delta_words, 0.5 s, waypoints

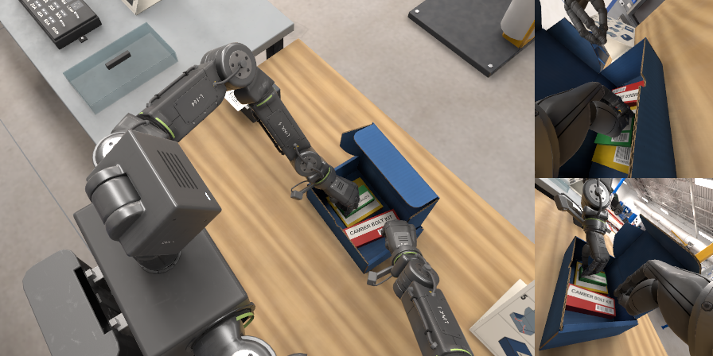R 234 1093 380, -1 95 31, -2 -31 95, 0, tips 12 40 100, 19 44 106, 3 39 104, -10 42 102, -23 44 92. L 154 1193 487, 17 98 -9, -87 19 45, 0, tips 13 -42 98, 20 -45 106, 4 -38 103, -10 -42 103, -23 -44 91. Base. Camera 2034, -4 90 44, 100 4 0

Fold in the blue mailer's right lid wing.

R left 47 down 86 away 48 tipnear 8 cw 3t498497501i499499500m499501501r500500500l500500500 L left 3 down 13 away 2 tipleft 1 open 1t496504502i500501500m499497502l500500500 B500500500
